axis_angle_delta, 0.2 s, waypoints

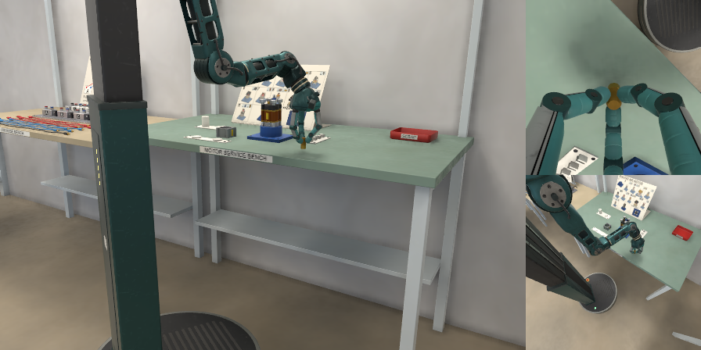R 457 22 899, 0 0 -100, -66 75 0, 11, tips 0 -13 151, 12 7 151, -13 7 152. Base. Camera -300 -1184 1166, 43 86 -26, 89 -45 0

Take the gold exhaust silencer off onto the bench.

position: 0.0 0.0 -1.2; rotation: 0.07 -0.22 -0.97 0.4; gripper: 0.0; thumb: 0.0 1.2 -0.6; index: -1.6 -0.9 -1.0; middle: 1.6 -0.9 -1.0
base: 0.0 0.0 0.0
